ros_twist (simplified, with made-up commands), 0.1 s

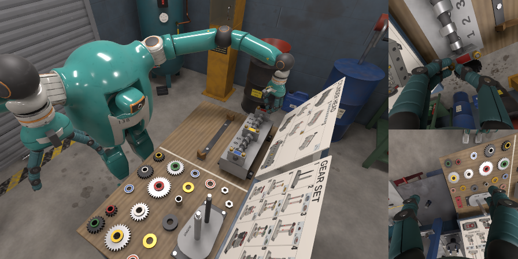R 418 -319 1205, 0 1 -100, 0 100 1, 126, tips 0 -75 146, 12 74 147, -12 74 147. L 539 496 978, 0 -1 -100, -96 29 0, 5, tips 0 12 146, 12 -11 147, -12 -10 147. Base. Camera 845 -343 1629, -49 52 -70, 72 69 1

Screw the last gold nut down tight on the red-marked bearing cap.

right_twist: {linear: {x: 0.000, y: 0.000, z: 0.000}, angular: {x: 0.00, y: 0.00, z: 0.00}}
right_gripper: {position: 0.126}
right_thumb: {thumb_x: 0.000, thumb_y: 0.000, thumb_z: 0.000}
right_index: {index_x: 0.000, index_y: 0.000, index_z: 0.000}
right_middle: {middle_x: 0.000, middle_y: 0.000, middle_z: 0.000}
left_twist: {linear: {x: 0.010, y: 0.006, z: -0.008}, angular: {x: -0.01, y: -0.01, z: -1.80}}
left_gripper: {position: 0.004}
left_thumb: {thumb_x: 0.000, thumb_y: 0.000, thumb_z: 0.000}
left_index: {index_x: 0.000, index_y: 0.000, index_z: 0.000}
left_middle: {middle_x: 0.000, middle_y: 0.013, middle_z: 0.001}
cmd_vel: {linear: {x: 0.000, y: 0.000}, angular: {z: 0.00}}
